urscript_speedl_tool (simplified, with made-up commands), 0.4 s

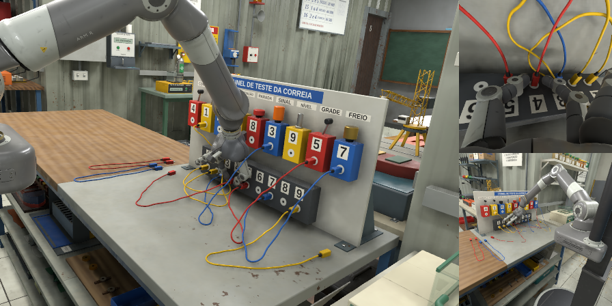R 41 397 1143, 9 91 41, -75 -20 63, 23, tips 0 -23 175, 30 125 157, 0 23 178, -30 127 154. Base. Camera 467, 2 27 96, 100 -9 0

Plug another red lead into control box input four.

speedl(in_tool([0.131, 0.037, -0.112, 0.00, 0.00, 0.00]), a=5)
rq_move(214)
set_thumb([0.000, 0.003, 0.000])
set_index([0.000, 0.000, 0.000])
set_middle([0.000, 0.000, 0.000])
set_ring([0.000, -0.006, 0.004])
set_base([0.000, 0.000, 0.000])
